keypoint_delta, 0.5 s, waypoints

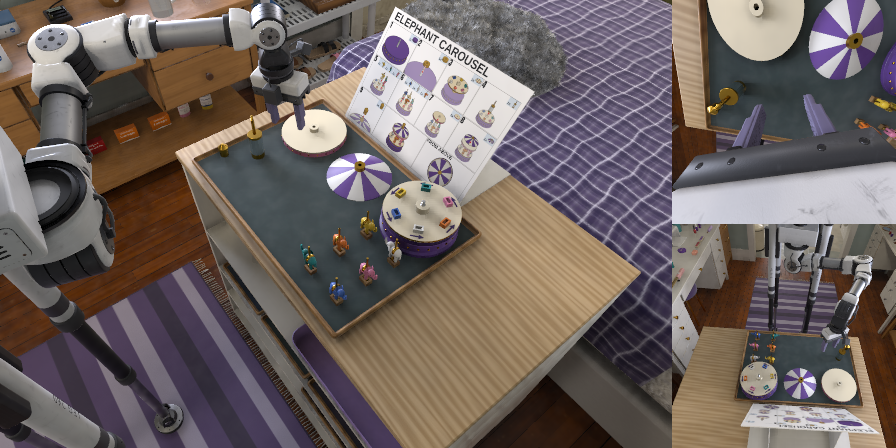R -107 694 839, 8 100 2, 91 -6 -42, 54. Base. Camera 858, 0 79 62, 100 0 0

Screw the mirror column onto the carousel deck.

R422500556476496481486504509 B500500500
